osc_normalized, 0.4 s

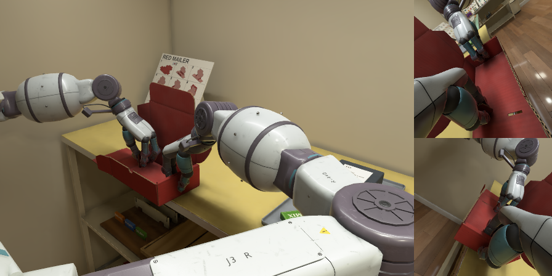R 672 108 887, 0 1 -100, 3 100 1, 4, tips 22 53 150, 29 76 152, 6 78 152. L 705 319 877, 12 4 -99, -26 97 0, 0, tips 21 -44 154, 30 -63 155, 6 -64 153. Base. Camera 141 -510 1377, 66 64 -40, 70 -72 0

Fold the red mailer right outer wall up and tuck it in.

[0.011, 0.018, 0.209, 0.194, -0.004, 0.005, 0.89, -0.013, -0.114, 0.039, 0.000, 0.078, 0.023, -0.001, 0.029, 0.010, 0.000, 0.000, 0.000, 0.000, 0.000, 0.000, 1.00, 0.000, 0.000, 0.000, 0.000, 0.000, 0.000, 0.000, 0.000, 0.000, 0.000, 0.000, 0.000]
